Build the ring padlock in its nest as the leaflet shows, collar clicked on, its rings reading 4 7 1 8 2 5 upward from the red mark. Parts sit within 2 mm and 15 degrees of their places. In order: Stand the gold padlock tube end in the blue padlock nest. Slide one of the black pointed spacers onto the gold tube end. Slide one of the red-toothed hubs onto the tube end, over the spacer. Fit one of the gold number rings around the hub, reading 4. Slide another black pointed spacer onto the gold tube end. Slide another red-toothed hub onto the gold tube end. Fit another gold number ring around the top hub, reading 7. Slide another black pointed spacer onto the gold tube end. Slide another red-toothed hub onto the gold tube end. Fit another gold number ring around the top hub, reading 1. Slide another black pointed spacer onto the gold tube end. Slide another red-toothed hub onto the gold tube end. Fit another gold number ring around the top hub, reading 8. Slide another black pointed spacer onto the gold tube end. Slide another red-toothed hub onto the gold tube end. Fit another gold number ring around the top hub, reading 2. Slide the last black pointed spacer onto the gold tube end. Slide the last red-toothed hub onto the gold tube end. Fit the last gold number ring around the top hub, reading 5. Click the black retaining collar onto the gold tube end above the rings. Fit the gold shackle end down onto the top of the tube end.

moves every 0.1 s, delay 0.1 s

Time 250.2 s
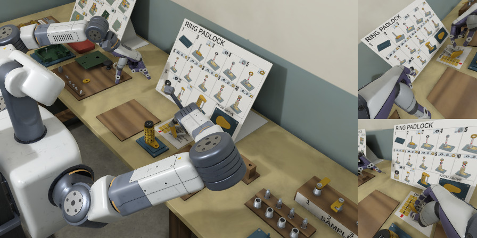C541 R501719509451577540568505573011t515528625i515566626m507544574r490540566l479539560e523652396 L462710559504599485403500476071t515512623i515395624m506456574r490460566l479461559e356678568

R501502498502520503500e515530494
R500501497503524503500e514531499
R499501497504529504500
R498502497505529504500
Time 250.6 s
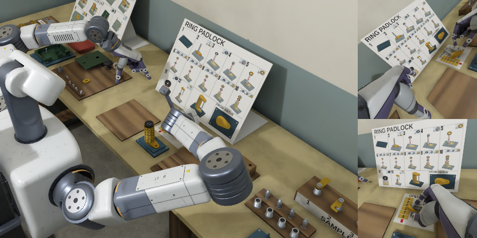C541 R501720509463574557587506548011t515528625i515566626m507544574r490540566l479539560e528663395 L462710559504599485403500476071t515512623i515395624m506456574r490460566l479461559e356678568

R498502498504525503500
R499509497502515502500
R500516495e503507507
R501515495e502506501
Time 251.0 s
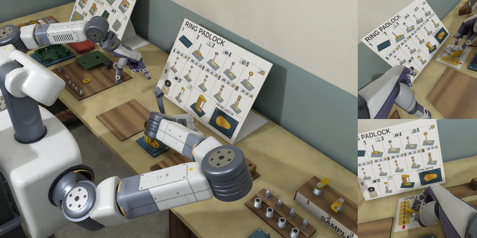C541 R501723508476570567596508527011t515528625i515566626m507544574r490540566l479539560e529666401 L462710559504599485403500476071t515512623i515395624m506456574r490460566l479461559e356678568

hold
R500502500
hold
hold
